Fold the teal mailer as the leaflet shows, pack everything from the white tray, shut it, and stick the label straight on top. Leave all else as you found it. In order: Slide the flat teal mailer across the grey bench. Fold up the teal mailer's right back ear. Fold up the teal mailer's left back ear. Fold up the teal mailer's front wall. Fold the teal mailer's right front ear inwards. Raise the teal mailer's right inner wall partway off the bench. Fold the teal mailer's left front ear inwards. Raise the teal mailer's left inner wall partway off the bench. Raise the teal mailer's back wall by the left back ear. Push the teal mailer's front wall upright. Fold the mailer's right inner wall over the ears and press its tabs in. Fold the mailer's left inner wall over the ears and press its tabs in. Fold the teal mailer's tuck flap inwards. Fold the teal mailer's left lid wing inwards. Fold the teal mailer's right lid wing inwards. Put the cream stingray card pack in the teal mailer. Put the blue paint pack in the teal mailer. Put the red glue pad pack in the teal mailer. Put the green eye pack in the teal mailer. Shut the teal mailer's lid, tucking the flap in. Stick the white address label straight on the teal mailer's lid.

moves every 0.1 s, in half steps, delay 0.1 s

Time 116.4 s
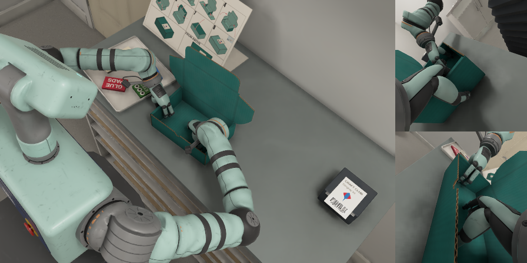C558 R509776412500600500463500593061t513489602i513589604m505537562e535727321 L481774436504600496431506572015t514473603i518445605m503446603e393727452

hold
Rt499504500
hold
hold
Rt499504501
hold
hold
Ri500501500
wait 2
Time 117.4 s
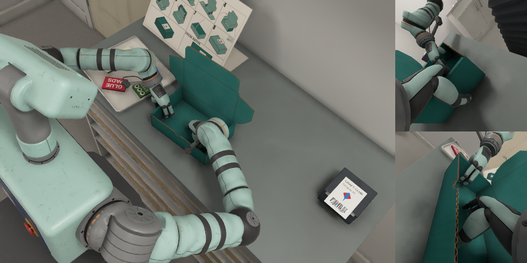C558 R509776412500600500463500593061t513490602i513589604m505537562e535727321 L481774436504600496431506572023t513478604i518443605m504443605e393727452

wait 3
L502474499t500504501i500496500m500496500
L502450499t500506501i500495500m500495500
L500428500t500505500
Ri500501500 L502416499500498500500
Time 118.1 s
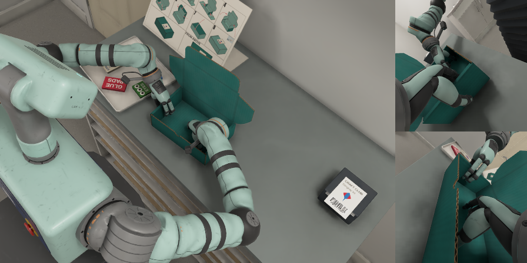C558 R509776412500600500463500593061t513490602i513589604m505537562e535727321 L481766436504600496431506572031t513482605i518439605m504439605e393724453

L506422498499488496500
L509432499499476491500
L510440498499470488500
L512444496501468487500
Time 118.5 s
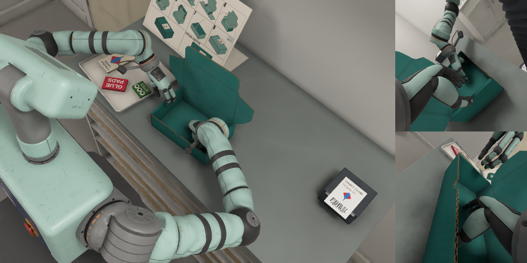C558 R509776412500600500463500593060t513490602i513589604m505537562e535727321 L483750436509600497423509563033t513484604i518438605m504438605e391716457

L513446498500466486500
L513446498498466487500
Rt499505501 L512446496499468488500
L514446495501468487500
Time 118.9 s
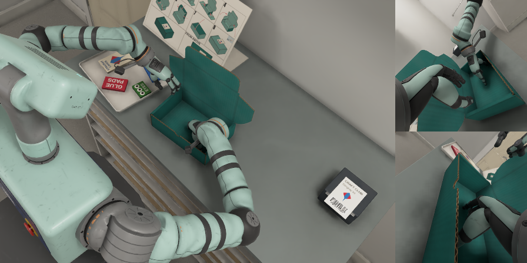C558 R509776412500600500463500593060t513490602i513589604m505537562e535727321 L486738436519598501410517541033t513484604i518438605m504438605e387713459

L517446496500468486500
L515446497500468486500
L515446497498466487500
L518446497498466487500e526502502
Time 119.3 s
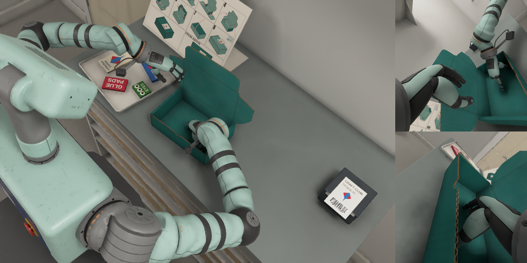C558 R509776412500600500463500593060t513490602i513589604m505537562e535727321 L489726435528596507405527517033t513484604i518438605m504438605e388710460

L518448497501466487500e532502500
Rt499505501 L518448497501466487500
Ri501501500 L518446497501468487500
L518448497499468488500
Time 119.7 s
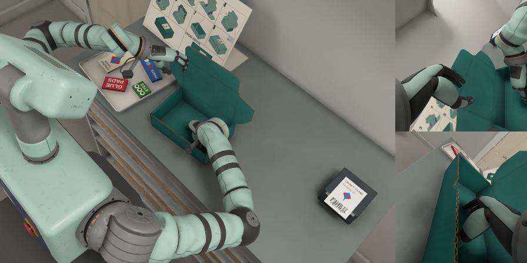C558 R509776412500600500463500593060t513490602i513589604m505537562e535727321 L494714435535592515407536493033t513484604i518438605m504438605e394709460

L519450499500466486500
L520452501500466486500
L523462506501466487500
L528472512501466487500
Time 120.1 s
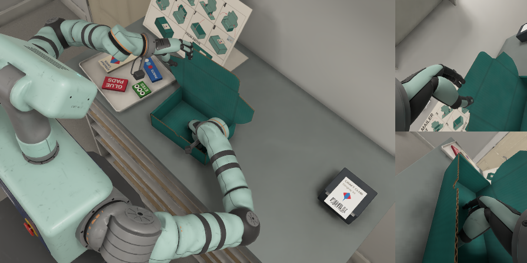C558 R509776412500600500463500593060t513490603i513589604m505537562e535727321 L498704436539589524416545470033t513484604i518438605m504438605e405706460

L534486520500468486500
L538496527500468486500
L541502530499466488500
L539504528499468488500
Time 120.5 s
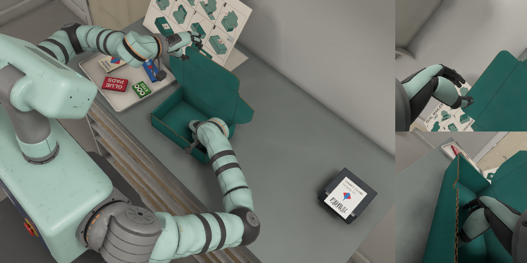C558 R509776412500600500463500593060t513490603i513589604m505537562e535727321 L506701441541585534432553450033t513484604i518438605m504438605e417707457

L524504517501482492500
Rt498505501
Ri499500500
L497498500500500500500
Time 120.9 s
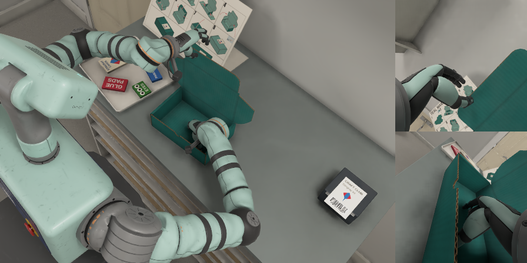C558 R509776412500600500463500593060t513490603i513589604m505537562e535727321 L510702444540583539441556442033t513484604i518438605m504438605e423710453

Rt498504500
hold
Rt498505501
hold
Ri501500500
L501510502498500501500
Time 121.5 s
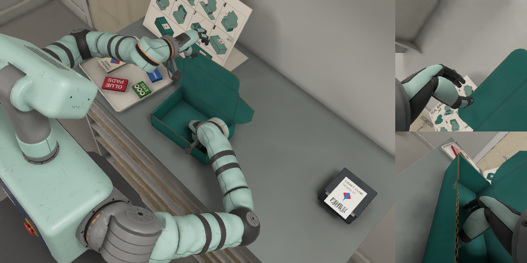C558 R508776412500600500463500593061t513489602i512589604m505537562e535727321 L510702444540583539441556442033t513484604i518438605m504438605e423710453

L502534503498500504500
L502550506496500505500e487514502
L502554506495500503500e485514503
L503552505495500503500e487516499
